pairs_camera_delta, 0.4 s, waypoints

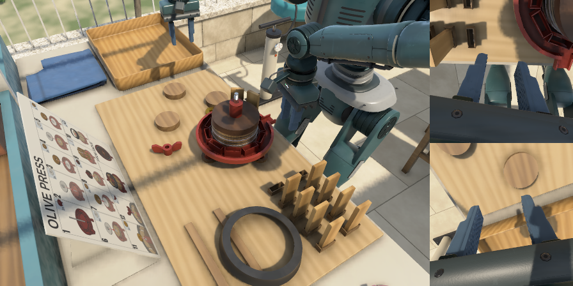R -104 -333 988, 1 70 71, -94 26 -24, 47. L 183 -57 763, 1 70 71, -31 -68 67, 34. Base. Camera 694, -1 -70 -71

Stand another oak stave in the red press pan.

R: position x=+0 y=+0 z=+0 rotation rx=+0.1 ry=+0.0 rz=+0.0 | L: position x=+69 y=+91 z=-32 rotation rx=-0.3 ry=-8.0 rz=-8.6 | base forward=+0 left=+0 turn_left=+0.0
